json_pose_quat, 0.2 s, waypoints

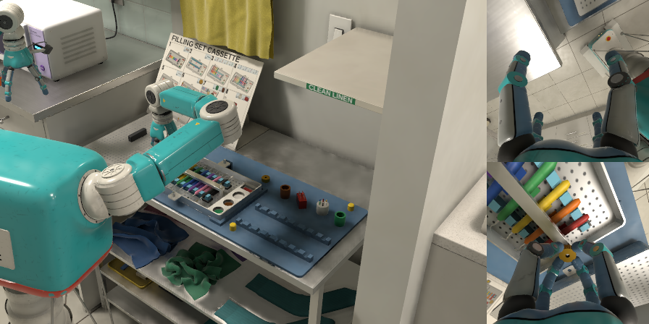R 496 -159 808, 0 0 -100, 17 98 0, 21, tips 0 -18 123, 17 0 123, 0 17 123, -17 0 123. L 410 249 1010, 0 0 -100, 0 -100 0, 126, tips 0 73 123, 73 0 123, 0 -73 123, -73 0 123. Base. Camera -861 -922 1789, 78 29 -55, 35 -94 0
{"right": {"position": [0.496, -0.159, 0.808], "rotation": [0.002, -0.087, -0.996, 0.000], "gripper": 0.021, "thumb": [0.000, -0.018, 0.123], "index": [0.017, 0.000, 0.123], "middle": [0.000, 0.017, 0.123], "ring": [-0.017, 0.000, 0.123]}, "left": {"position": [0.410, 0.249, 1.010], "rotation": [0.000, -1.000, 0.000, 0.000], "gripper": 0.126, "thumb": [0.000, 0.073, 0.123], "index": [0.073, 0.000, 0.123], "middle": [0.000, -0.073, 0.123], "ring": [-0.073, 0.000, 0.123]}, "base": [0.000, 0.000, 0.000]}

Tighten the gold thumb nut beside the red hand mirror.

{"right": {"rotation": [0.002, 0.058, -0.998, 0.000], "gripper": 0.025, "thumb": [0.000, -0.020, 0.123], "index": [0.020, 0.000, 0.123], "middle": [0.000, 0.019, 0.123], "ring": [-0.020, 0.000, 0.123]}}
